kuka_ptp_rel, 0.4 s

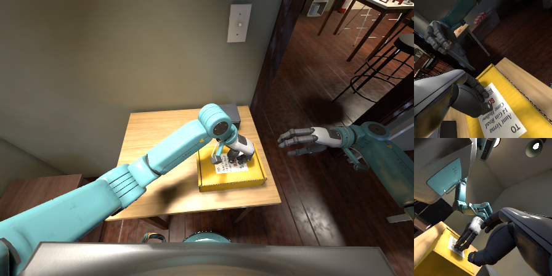R joints 18 47 -12 83 -46 86 89, 396 -247 951, 1 76 -65, 0 65 76, 60, tips 15 9 124, 21 84 125, 4 85 125. L joints 43 -1 -53 90 -138 83 159, 395 -99 867, -1 10 -99, -13 99 10, 12, tips 15 -33 125, 21 -61 125, 4 -60 125. Torso joints 325. Base. Camera 134 1 1370, 58 1 -81, 1 -100 0

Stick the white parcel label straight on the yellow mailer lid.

R: PTP_REL {A1 -0.03, A2 0.10, A3 0.12, A4 0.04, A5 0.10, A6 0.08, A7 0.05}
R: GRIP(60.0)
L: PTP_REL {A1 1.29, A2 -0.46, A3 -1.37, A4 -1.33, A5 0.66, A6 -1.08, A7 0.89}
L: GRIP(15.9)
L: SET_middle({middle_x -0.5, middle_y -0.9, middle_z 0.0})
